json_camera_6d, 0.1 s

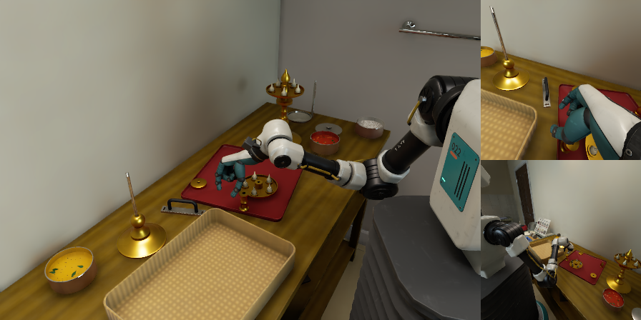R -40 86 1049, -25 94 23, -78 -33 53, 22, tips 15 21 124, 15 73 125, 6 43 74, -10 40 67, -21 39 60. Base. Camera 728, -2 -84 -54
{"arm": {"position": [-0.040, 0.086, 1.049], "rotation": [-0.575, 0.047, -0.817, -0.780, -0.333, 0.530], "gripper": 0.022, "thumb": [0.015, 0.021, 0.124], "index": [0.015, 0.073, 0.125], "middle": [0.006, 0.043, 0.074], "ring": [-0.010, 0.040, 0.067], "little": [-0.021, 0.039, 0.060]}, "base": [0.000, 0.000, 0.000]}

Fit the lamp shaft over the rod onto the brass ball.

{"arm": {"position": [0.005, 0.077, 1.064], "rotation": [-0.572, 0.025, -0.820, -0.779, -0.329, 0.533], "gripper": 0.022, "thumb": [0.014, 0.021, 0.124], "index": [0.015, 0.073, 0.125], "middle": [0.006, 0.044, 0.074], "ring": [-0.010, 0.040, 0.066], "little": [-0.021, 0.039, 0.059]}, "base": [0.000, 0.000, 0.000]}
